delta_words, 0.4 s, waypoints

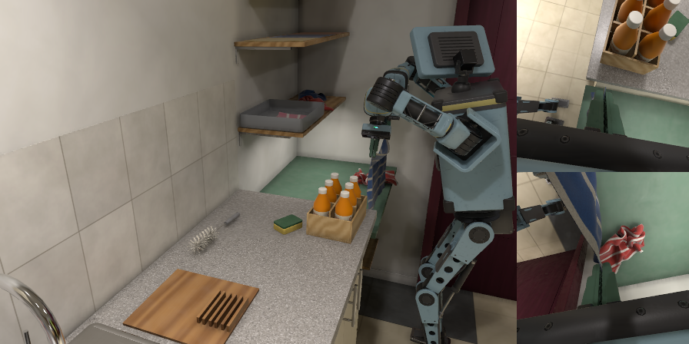R 606 536 1894, 7 98 16, -92 0 40, 2. L 452 536 1561, -21 85 -48, -92 0 40, 2. Base. Camera 1659, -1 36 93, 100 2 0

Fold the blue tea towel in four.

R right 0 open 3 L right 0 tipaway 0 close 2 B500500500
